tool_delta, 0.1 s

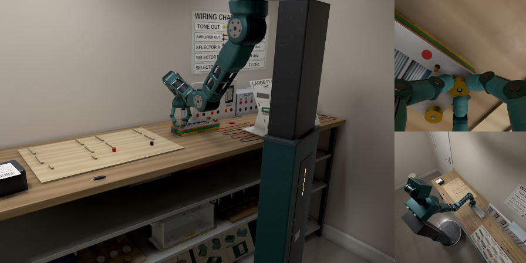R -71 445 1560, -1 100 0, -72 -1 -70, 17, tips 0 -18 150, 14 8 150, -15 8 150. Base. Camera 503, 1 29 96, 100 -2 0

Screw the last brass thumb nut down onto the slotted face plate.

R499500499501501537498t500499500m499500501 B500500500
